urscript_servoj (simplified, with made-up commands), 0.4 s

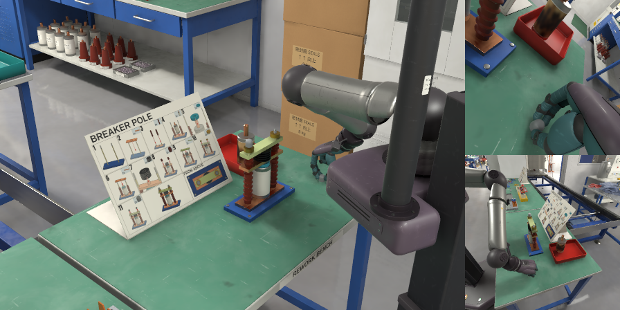R joints -14 98 -55 83 -45 -67 62, 580 -132 818, 0 0 -100, 91 42 0, 11, tips 15 32 124, 24 58 125, 6 58 125, -10 40 63, -21 40 57. Torso joints 858. Camera -733 795 1756, 80 -37 -48, -42 -91 1
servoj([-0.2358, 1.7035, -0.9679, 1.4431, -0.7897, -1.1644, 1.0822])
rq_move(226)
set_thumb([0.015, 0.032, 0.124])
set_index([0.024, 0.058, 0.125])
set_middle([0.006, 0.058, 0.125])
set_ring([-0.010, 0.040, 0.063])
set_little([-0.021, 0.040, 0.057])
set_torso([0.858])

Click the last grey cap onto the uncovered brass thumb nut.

servoj([-0.2918, 1.5849, -1.0190, 1.5624, -0.8684, -1.2135, 1.1191])
rq_move(255)
set_thumb([0.017, 0.048, 0.119])
set_index([0.022, 0.047, 0.121])
set_middle([0.006, 0.050, 0.121])
set_ring([-0.010, 0.040, 0.058])
set_little([-0.021, 0.039, 0.053])
